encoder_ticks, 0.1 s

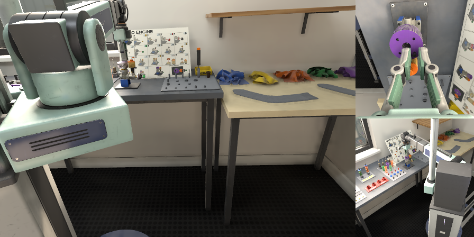R joints -65 99 69 69 0 -100 93, 302 533 998, 0 -1 -100, 48 88 -1, 12. Torso joints 642. Base. Camera 68 -543 1161, 39 81 -44, 89 -45 -5
1312,3175,69,69,2048,915,3110,12,642,0,0,2048

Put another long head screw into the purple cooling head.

1330,3195,74,74,2048,895,3093,12,642,0,0,2048
